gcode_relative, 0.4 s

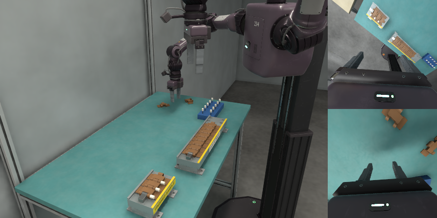R 396 -418 99, 0 1 -100, -67 -75 -1, 58. L 438 264 481, 0 0 -100, 0 -100 0, 110. Base. Camera 614 1037 684, -9 -91 -41, -99 11 -3

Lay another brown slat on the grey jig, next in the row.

T1 G91 G1 X40.0 Y-96.1 Z-17.6 A0.0 B0.2 C-28.9 S58.1
T2 G91 G1 X0.1 Y-0.3 Z0.0
